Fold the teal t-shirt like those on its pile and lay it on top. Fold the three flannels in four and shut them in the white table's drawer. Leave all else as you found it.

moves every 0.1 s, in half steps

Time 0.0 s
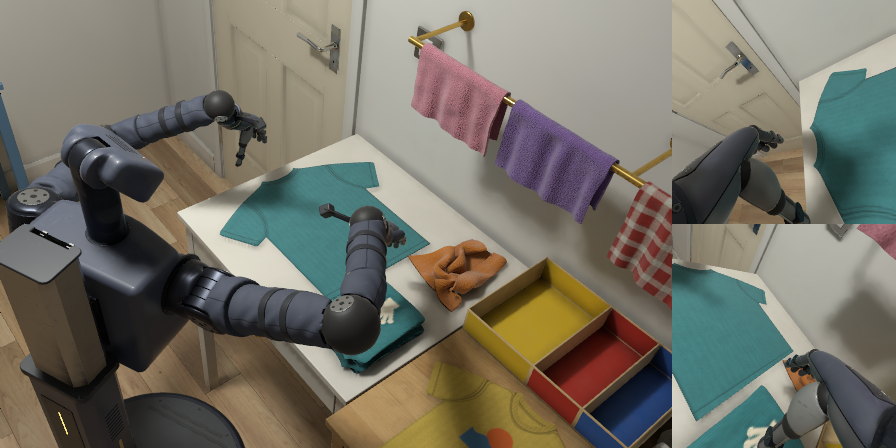C544 R537790519500600500546500589096t515488623i521606624m504606625r487607622l472604602e518725419 L459792614500600500454500411096t515512623i521394624m504394625r487393622l472396602e373776592

hold
E491497
E467488
E434477
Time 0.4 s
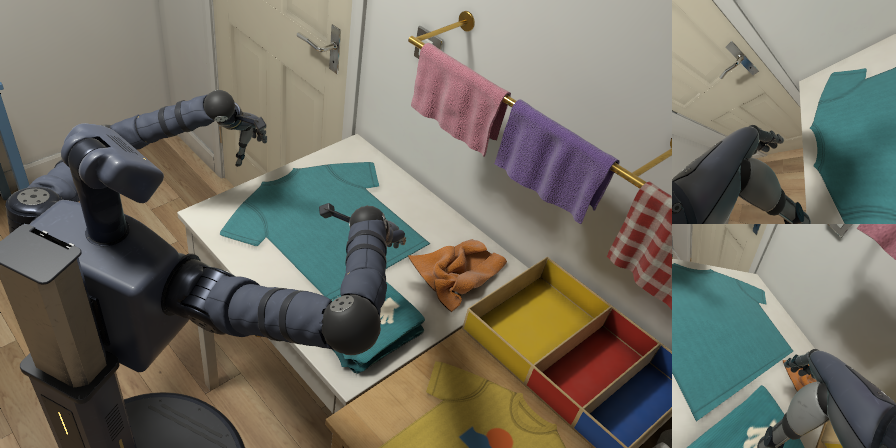C544 R537790519500600500546500589096t515488623i521606624m504606625r487607622l472604602e518725419 L459792614500600500454500411096t515512623i521394624m504394625r487393622l472396602e373776592

E401465
E379457
E371454
E379457
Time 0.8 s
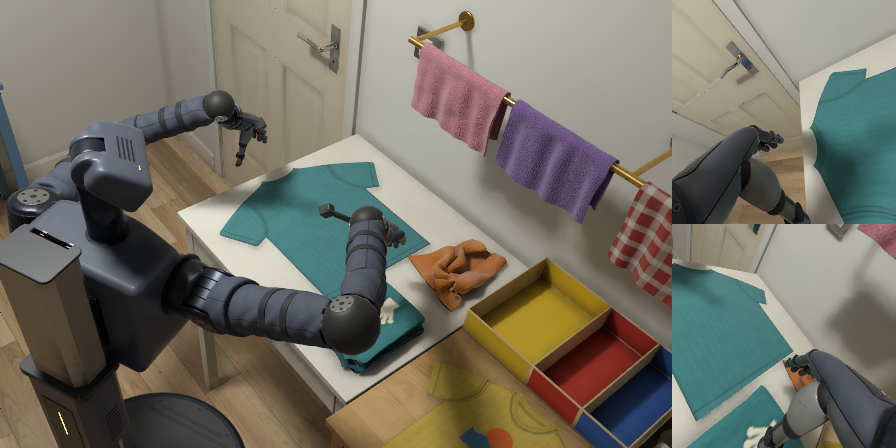C544 R537790519500600500546500589096t515488623i521606624m504606625r487607622l472604602e518725419 L459792614500600500454500411096t515512623i521394624m504394625r487393622l472396602e373776592

E402466
E437478
hold
hold
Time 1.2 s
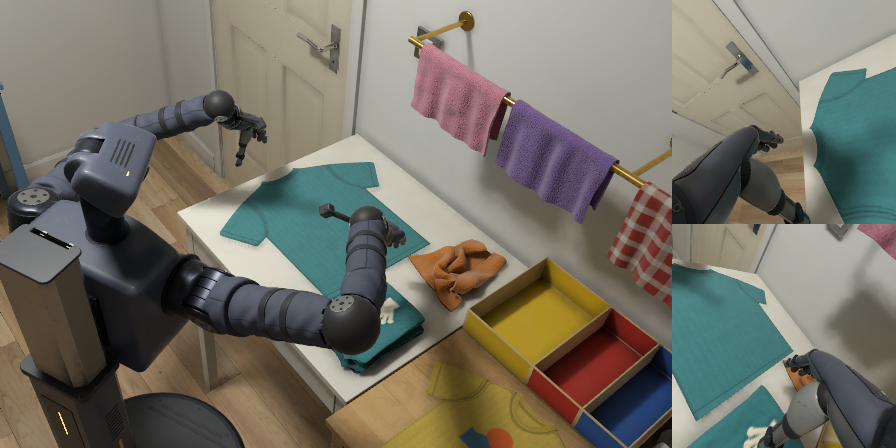C544 R537790519500600500546500589096t515488623i521606624m504606625r487607622l472604602e518725419 L459792614500600500454500411096t515512623i521394624m504394625r487393622l472396602e373776592

hold
hold
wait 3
E507500
E524500
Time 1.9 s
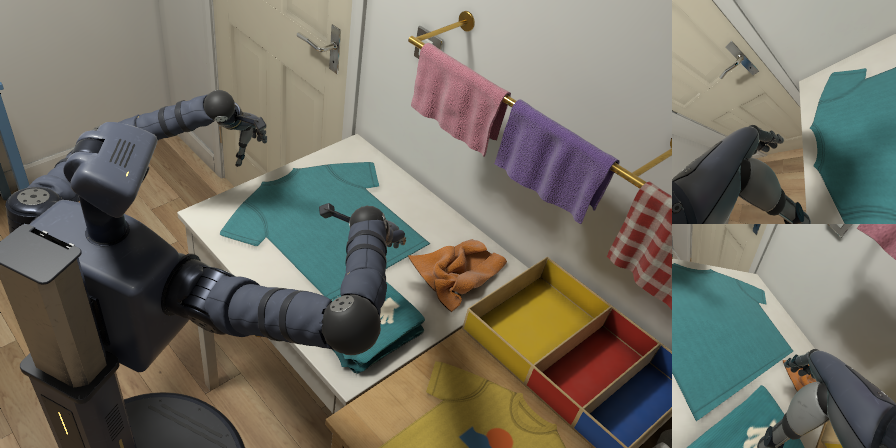C544 R537790519500600500546500589096t515488623i521606624m504606625r487607622l472604602e518725419 L459792614500600500454500411096t515512623i521394624m504394625r487393622l472396602e373776592

E547500
E573500
E598500
E621500
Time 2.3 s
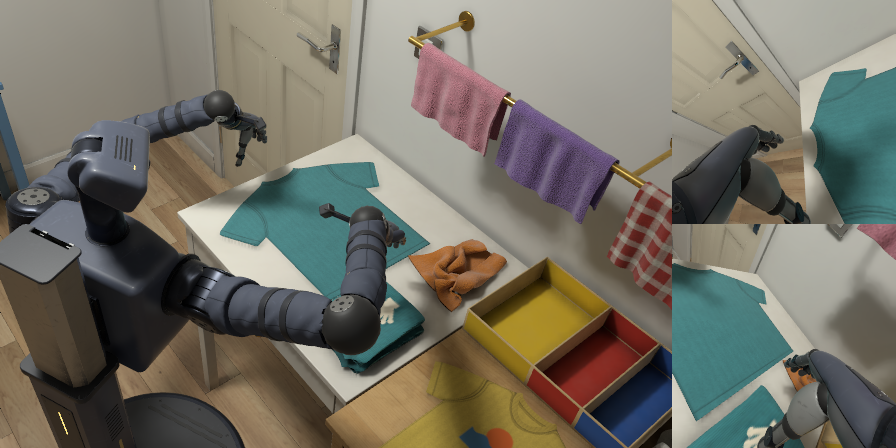C544 R537790519500600500546500589096t515488623i521606624m504606625r487607622l472604602e518725419 L459792614500600500454500411096t515512623i521394624m504394625r487393622l472396602e373776592

E641500
E657500
E669500
E676500
